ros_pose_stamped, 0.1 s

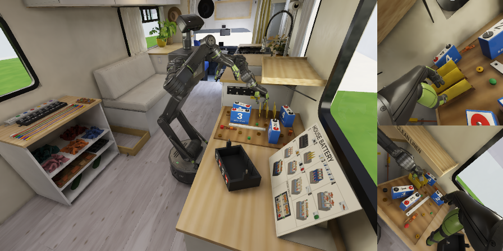R 381 -213 382, 0 -1 -100, 92 39 0, 96, tips 15 -12 123, 21 106 124, 4 106 125, -13 107 122, -28 104 102. L 577 59 126, 11 2 -99, -98 -14 -11, 24, tips 15 -27 124, 24 -66 126, 6 -66 125, -10 -40 66, -21 -39 60. Base. Camera 657 -1183 726, -41 72 -56, 89 46 -7
right_pose: {position: {x: 0.3806, y: -0.2131, z: 0.3815}, orientation: {x: 0.552, y: 0.834, z: -0.002, w: 0.003}}
right_gripper: {position: 0.0960}
right_thumb: {thumb_x: 0.0150, thumb_y: -0.0120, thumb_z: 0.1231}
right_index: {index_x: 0.0211, index_y: 0.1057, index_z: 0.1242}
right_middle: {middle_x: 0.0040, middle_y: 0.1063, middle_z: 0.1253}
right_ring: {ring_x: -0.0125, ring_y: 0.1067, ring_z: 0.1216}
right_little: {little_x: -0.0281, little_y: 0.1044, little_z: 0.1022}
left_pose: {position: {x: 0.5768, y: 0.0594, z: 0.1257}, orientation: {x: -0.755, y: 0.654, z: -0.035, w: 0.044}}
left_gripper: {position: 0.0238}
left_thumb: {thumb_x: 0.0149, thumb_y: -0.0272, thumb_z: 0.1243}
left_index: {index_x: 0.0237, index_y: -0.0661, index_z: 0.1257}
left_middle: {middle_x: 0.0064, middle_y: -0.0660, middle_z: 0.1255}
left_ring: {ring_x: -0.0102, ring_y: -0.0399, ring_z: 0.0664}
left_little: {little_x: -0.0214, little_y: -0.0392, little_z: 0.0599}
base: {forward: 0.0000, left: 0.0000, turn_left: 0.000}

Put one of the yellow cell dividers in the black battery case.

right_pose: {position: {x: 0.3808, y: -0.2129, z: 0.3816}, orientation: {x: 0.552, y: 0.834, z: -0.002, w: 0.003}}
left_pose: {position: {x: 0.5769, y: 0.0594, z: 0.1035}, orientation: {x: -0.754, y: 0.654, z: -0.037, w: 0.046}}
left_gripper: {position: 0.0241}
left_thumb: {thumb_x: 0.0150, thumb_y: -0.0269, thumb_z: 0.1244}
left_index: {index_x: 0.0238, index_y: -0.0665, index_z: 0.1256}
left_middle: {middle_x: 0.0063, middle_y: -0.0659, middle_z: 0.1254}
left_ring: {ring_x: -0.0098, ring_y: -0.0399, ring_z: 0.0664}
left_little: {little_x: -0.0205, little_y: -0.0388, little_z: 0.0600}
